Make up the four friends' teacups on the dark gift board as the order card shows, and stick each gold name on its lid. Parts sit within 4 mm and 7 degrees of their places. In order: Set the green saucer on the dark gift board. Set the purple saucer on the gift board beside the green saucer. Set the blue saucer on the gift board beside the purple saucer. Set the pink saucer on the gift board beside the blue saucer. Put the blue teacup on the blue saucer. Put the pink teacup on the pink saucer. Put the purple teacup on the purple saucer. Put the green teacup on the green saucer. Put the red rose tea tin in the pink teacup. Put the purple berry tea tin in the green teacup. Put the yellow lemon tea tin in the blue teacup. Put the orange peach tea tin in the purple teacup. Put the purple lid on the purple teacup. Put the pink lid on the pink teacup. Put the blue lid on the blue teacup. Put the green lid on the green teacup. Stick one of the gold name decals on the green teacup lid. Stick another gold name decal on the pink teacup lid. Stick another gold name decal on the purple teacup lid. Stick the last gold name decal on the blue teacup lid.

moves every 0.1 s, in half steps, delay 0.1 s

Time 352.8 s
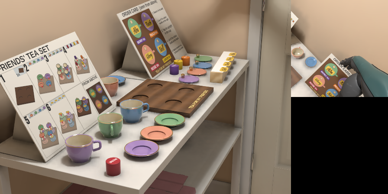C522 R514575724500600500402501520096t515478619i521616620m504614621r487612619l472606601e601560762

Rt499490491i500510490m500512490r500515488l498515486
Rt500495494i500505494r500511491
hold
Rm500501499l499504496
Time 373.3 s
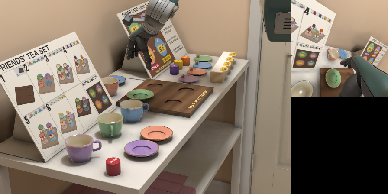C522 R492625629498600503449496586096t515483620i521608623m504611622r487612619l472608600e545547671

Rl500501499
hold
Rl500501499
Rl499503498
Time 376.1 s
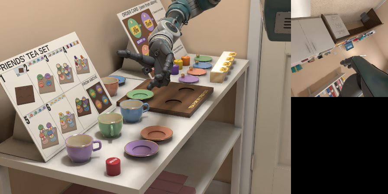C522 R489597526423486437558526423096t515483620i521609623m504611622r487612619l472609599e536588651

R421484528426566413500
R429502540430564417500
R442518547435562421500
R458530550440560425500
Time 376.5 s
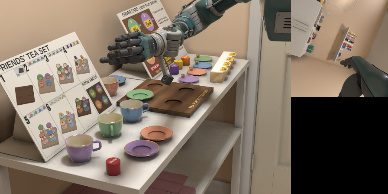C522 R472595533405519477513458410096t515483620i521609623m504611622r487612619l472609599e540600644

R474540552447558430500e523552464
R489546552454556433500
R504548549461552436500
R518552544467548439500
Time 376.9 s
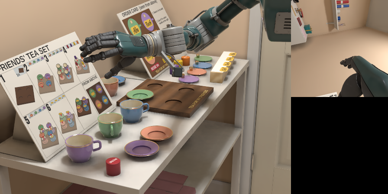C522 R468606546423563500449438440096t515483620i521609623m504611622r487612619l472609599e544609637

R530552538472544443500
R538550533476538447500
R545546527482534449500
R549542522485530453500
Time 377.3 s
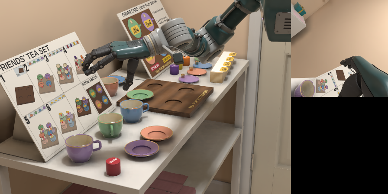C522 R474616553449586503419453466096t515483620i521609623m504611622r487612619l472609599e549616632

R551536519488526456500
R550532516491522459500
R548526514493518465500
R544520509495514470500
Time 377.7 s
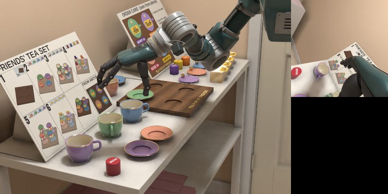C522 R485624557477597502404478484096t515483620i521609623m504611622r487612619l472609599e552620627

R538516507495512474500
R531512504498510480500
R523510503499506487500
R514506502499504491500
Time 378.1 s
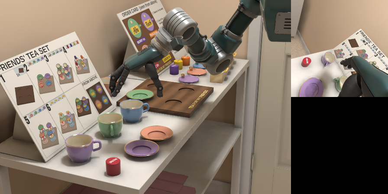C522 R493627558494600500400494493096t515483620i521609623m504611622r487612619l472609599e554622625

hold
hold
hold
R502512496
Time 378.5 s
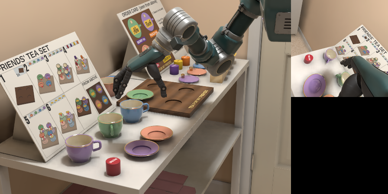C522 R494628559497600500400497494096t515483620i521609623m504611622r487612619l472609599e555622625

R502528496
R502558496
R501582498
R501598498
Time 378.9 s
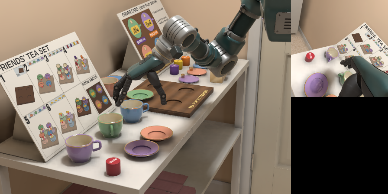C522 R494641559497600500400497494096t515483620i521609623m504611622r487612619l472609599e560624626

R502596496
R502574496
R503546499
R501520498
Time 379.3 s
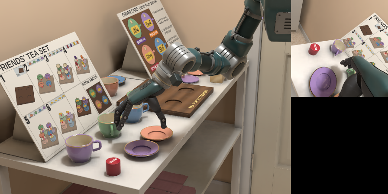C522 R494653558497600500400497494096t515483620i521609623m504611622r487612619l472609599e566626627

hold
hold
hold
R503504493
R504514486i501503498e497500497
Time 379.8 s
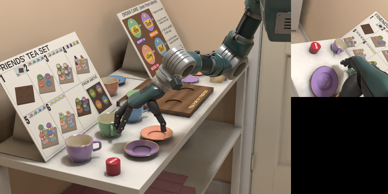C522 R494655558497600499400497494096t515483620i521610623m504611622r487612619l472609599e567626627

R504528474
R504538469
R504542474
R504538486
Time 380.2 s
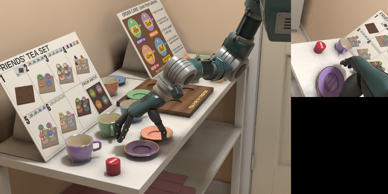C522 R494662553497600500400497494096t515483620i521609623m504611622r487612619l472609599e567628624

R502530494
R503522497
hold
hold
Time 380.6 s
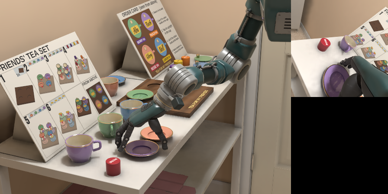C522 R495666552497600499400497494096t515483620i521609623m504611622r487612619l472609599e568628623

hold
R500500500t500505503i500492503m500496503r500495503l500492505
Rt500510504i500486502m500490503r500489503l500488507
Rt500511504m500488503r500488502
Rt500511502i500499500m500489501r500489500
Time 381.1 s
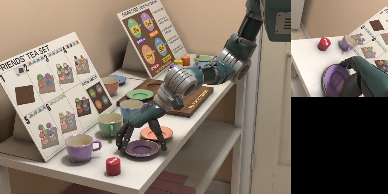C522 R494666553497600499400497494096t515489623i521598626m504604625r487604622l472600605e568628623

Rt500497499i500504500m500495500r500493500l500497502
Rt500499500i499494501m500502500
Rt499502501m500501500
Rt500509503i500490500m500497500r500497500l500498501
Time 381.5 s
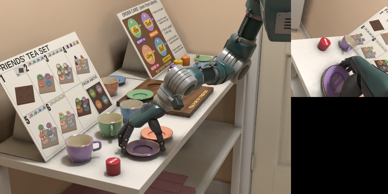C522 R494666553497600499400497494096t515488623i521597626m504600626r488595622l472595607e568628623

Ri500493500r500495500l500498501
hold
Rr500499500
Ri500495501
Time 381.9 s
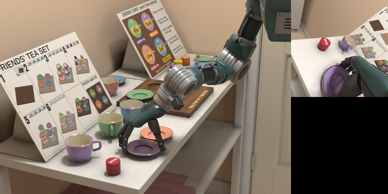C522 R494666553497600499400497494092t516489623i521595625m504596625r487594621l472592608e568628623

hold
R501498498
R503486499
R502472505
R505458530
R506450559500502500500e505484552
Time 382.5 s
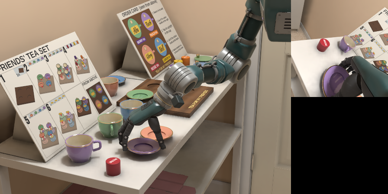C522 R495663554497600499400497494092t516489623i521596625m504596625r487594621l472592608e568627625

R506454589502506501500e515476573
R508462605502508501500e524470583
R509468614500508500500e534466590
R512470613500506500500e538460591
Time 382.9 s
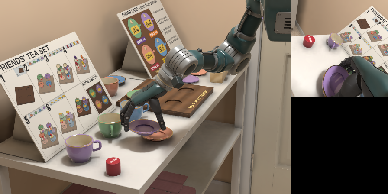C522 R496654572496600500400496498092t516489623i521596625m504596625r487594621l472592608e573622641

R511474615500506500500t499507502
R509478614500506500500
R508484616500508500500
R510492617502508501500
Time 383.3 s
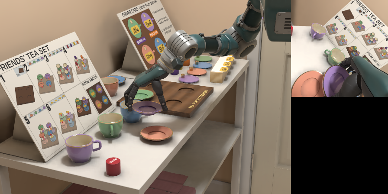C522 R498649599496600499400496503092t515489623i521595625m504596625r487594621l472592608e582612658

R512498618503508499500e550424577
R510500617503506499500
R509500619500506500500
R510504617500506500500
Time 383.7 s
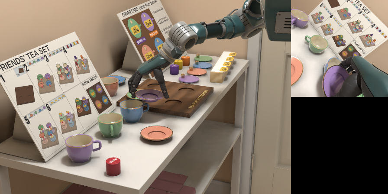C522 R499650620497600500400497507092t515489623i521595625m504596625r487594621l472592608e592596672

R510506617500508500500
R510510617502508501500
R510512617502508501500
R510514617502506501500
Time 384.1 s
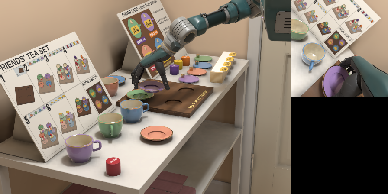C522 R501652644497600500401497512092t515489623i521595625m504596625r487594621l472592608e599581680

R510514617500506500500
R511514615500508500500
R509512608500508500500
R510510595502506501500
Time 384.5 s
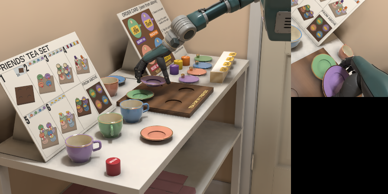C522 R503655667497600500402497517092t515489623i521595625m504596625r487594621l472592608e601570683

R508508570502504501500
R506506544
R503502519t501507502i499494501
R502498505
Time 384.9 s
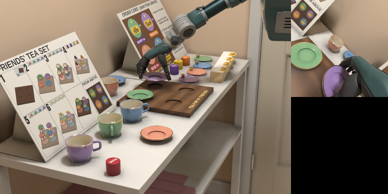C522 R504657681496600501402496519092t515489623i521595625m504596625r487594621l472592608e601568684

hold
hold
R501504492
R502512490
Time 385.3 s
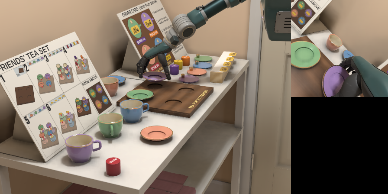C522 R504657681496600501402496519092t516489623i521595625m504596625r487594621l472592608e601568684

R502520490
R503522493
R502520494
R502516496
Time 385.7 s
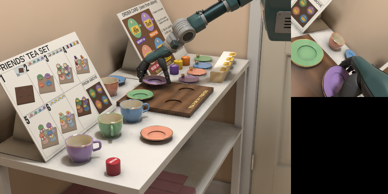C522 R504662680497600501402496519092t516489623i521595625m504596625r487594621l472592608e601572683

R501508498
Rt499505502i500495501
Rt500502500i500498500r500499500
R503496497t500499500i500501500m500501500r500501500
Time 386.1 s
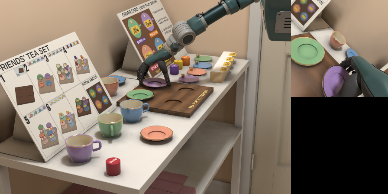C522 R504663680496600501402496519093t516488623i521595625m504596625r487594621l472592608e601573682

Rt500499500i500502500m500502500r500502500l500501499
R501494498t500499499i500502500m500503500r500503500l500502499
Rt500498498i500503500m500503500r500503500l500504499
R501496498t500494497i500509499m500510499r500510500l499510496
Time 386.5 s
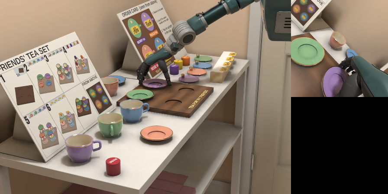C522 R504662680496600501402496519096t516487622i521598625m504599626r487597621l473592608e601573683

R503498497i500509498r500513499l499513494
Rt499497499i500506498l501507496
Rt499501500r500504499l500505497
Rt500503502l500504498
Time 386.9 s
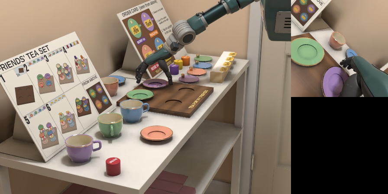C522 R504662680497600501402496519096t515482620i521607623m504608625r487609621l473601604e601573683

Rt500503502l499504498
R501490498t500500499i500503498m500503498r500503498l499506496
R501478498t500499499l500504497
R491458505500504500500
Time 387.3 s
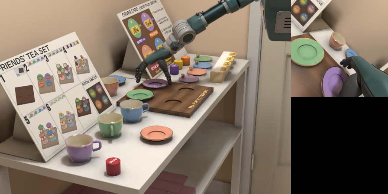C522 R504660680497600501402496519096t515484621i521609622m504610623r487611619l472607600e601571683

R477436514500508500500
R461418527500512500500
R448410537500516500500
R440410540500518500500
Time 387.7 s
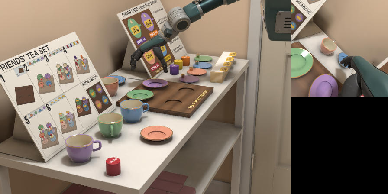C522 R497646686497600501404497527096t515483621i521610621m504611623r487612619l473606601e599567684

R437408541500520500500
R437408543500520500500
R439408544500520500500
R439408544499520502500
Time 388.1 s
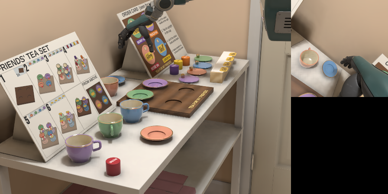C522 R484628695497600501408497540096t515483621i521610621m504611623r487612619l473606601e591572683

R439408544501520503500
R442414541502518501500
R448424537500516500500
R457450530500514500500
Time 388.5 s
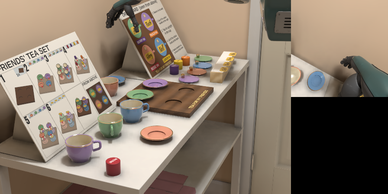C522 R470609704497600501415497552096t515483621i521610621m504611623r487612619l473606601e576576680

R469484522502512501500
R482528512
R493566506e495518491
R500592500e501526492
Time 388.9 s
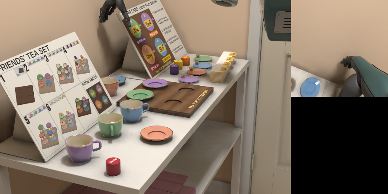C522 R467614707497600502417497555096t515483621i521610621m504611623r487612619l473606601e570578678

R503600497e502530490
R503586497l499500500
R503560497
R503532499l499503498
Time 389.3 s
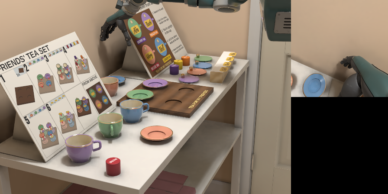C522 R467632707497600502417497555096t515483621i521610621m504611623r487612619l473605602e571583676

R503512497l500503498
Rl499504497
Rl499504497
hold
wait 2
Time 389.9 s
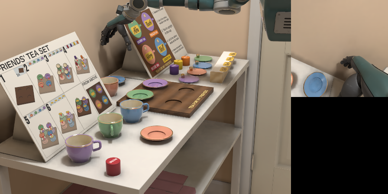C522 R467633707497600502417496555096t515483621i521610621m504611623r487612619l472607600e571584676

hold
R503496499
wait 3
R499496493500498500500
R493498486500494500500
R487500475500486500500
R483506469500482500500
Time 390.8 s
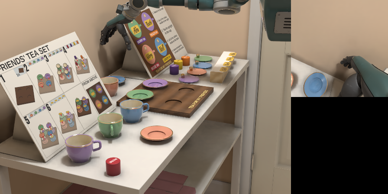C522 R466633706497600502415496553096t515483621i521610621m504611623r487612619l472607600e570584675

R487518475500484500500
R493534484500490500500
R499552491
R502562494500498500500
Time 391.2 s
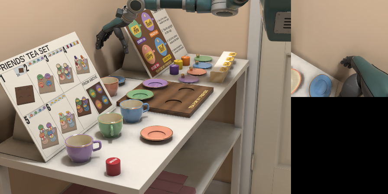C522 R463638702497600502411497544096t515483621i521610621m504611623r487612619l472607600e568587674

R502566496
R501566498
R503568497
R503566497
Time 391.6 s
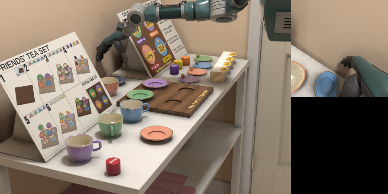C522 R463652702497600501410497544096t515483621i521610621m504611623r487612619l472607600e566592670

R503560497
R502552496
R502538496
R503524497
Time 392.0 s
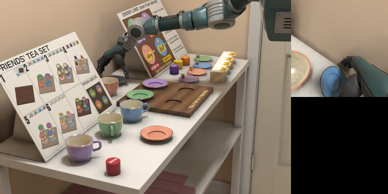C522 R463665702497600501410497544096t515483621i521610621m504611623r487612619l472607600e563596666

R503510497
hold
R501498498
Rt500503502i500499501m500498502r500498501l500495503
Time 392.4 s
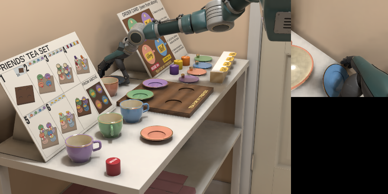C522 R463666702497600501410497544096t515483621i521610621m504611623r487612619l472607600e563596666

Rt500509504i500494504m500492503r500492503l500491505
Rt500513503i500490504m500488502r500489503l500490505
Rt500512502i500488503m500488501r500490502
Ri500491501m500489500r500490500l499498501
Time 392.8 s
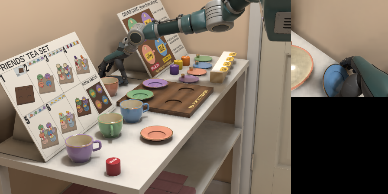C522 R463666702497600501410497544095t515493624i521603625m504602625r487603621l473594607e563596666

Rt500505501i500498500m500499500r500494500l499503499
Rt500510502i500498501
Rt500512502
Rt500510502
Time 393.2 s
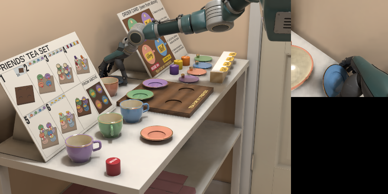C522 R463666702497600502410497544094t516493624i521602625m504602625r487596621l472596607e563596666

Rt499508502i499495502m500497501
hold
hold
hold
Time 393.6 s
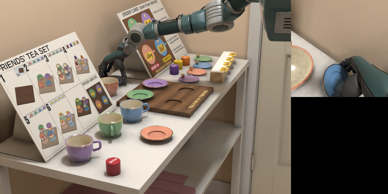C522 R463666702497600502410496544093t515493624i521602626m504602625r487597621l472596607e563596666

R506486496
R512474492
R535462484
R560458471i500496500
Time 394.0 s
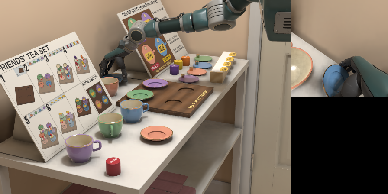C522 R467661700497600502410496544093t515493624i521601626m504602626r487597621l472596607e568595668

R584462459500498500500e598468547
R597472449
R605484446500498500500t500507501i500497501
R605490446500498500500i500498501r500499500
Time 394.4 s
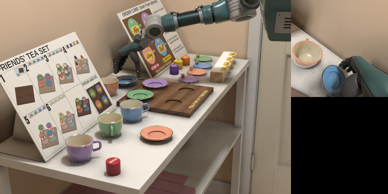C522 R484657692496600502410496543082t515501626i521598626m504599626r487596622l472596607e588588677

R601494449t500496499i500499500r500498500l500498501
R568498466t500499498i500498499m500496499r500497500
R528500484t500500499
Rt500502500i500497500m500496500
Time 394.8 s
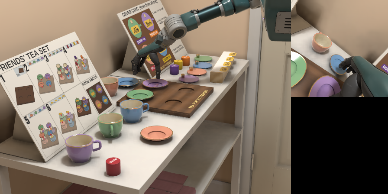C522 R498656685496600502410496543080t515501624i521595625m504596625r487593622l472594607e599579681

Rt500502500i500499500m500499500
Rt500507500i500497500m500498500
Rt500497500i500501500m500501500r500503500l500502499
R501490498t500489500i500508500m500506500r500509500l500507497
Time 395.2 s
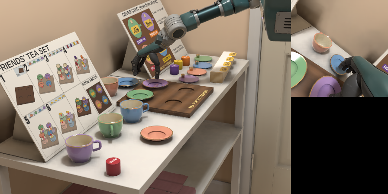C522 R497656685497600501410496543074t515504625i521593625m504594625r487593622l472594607e599579681

R498478499500498500500t500484498i500513499m500512500r500511500l500508496
R492462503500492500500t500484495i500514495m500515497r500514497l499513492
R485452509500482500500i500509496r500511497
R477448514500474500500
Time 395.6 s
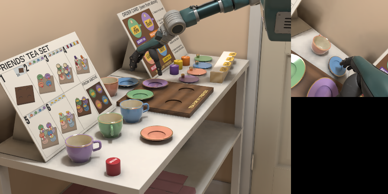C522 R496650686497600501407497538096t515485621i521609622m504610623r487609620l472604602e599575682

R469446522500466500500
R466446525500462500500l500502498
R465446527500462500500
R466448525500462500500
